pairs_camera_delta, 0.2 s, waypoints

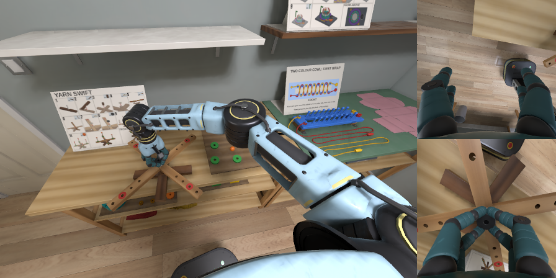R -208 89 581, 0 69 73, -74 49 -46, 0, tips 20 -7 129, 19 8 129, -19 11 130, -19 -10 130. L -611 136 296, 0 69 72, 94 -24 23, 112, tips 19 66 131, 19 -66 131, -19 -66 131, -19 66 131. Base. Head -19 46. Camera 592, 0 -69 -73

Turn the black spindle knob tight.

R: position x=+0 y=+0 z=+1 rotation rx=-0.1 ry=+20.3 rz=+22.1 thumb thumb_x=-1 thumb_y=+5 thumb_z=-2 index index_x=+0 index_y=-10 index_z=-4 middle middle_x=+0 middle_y=-12 middle_z=-5 ring ring_x=+0 ring_y=+13 ring_z=-5 | L: position x=+0 y=+0 z=+0 rotation rx=-0.1 ry=+0.0 rz=+0.0 | base forward=+0 left=+0 turn_left=+0.0 | head pan=-0.1 tilt=+0.0
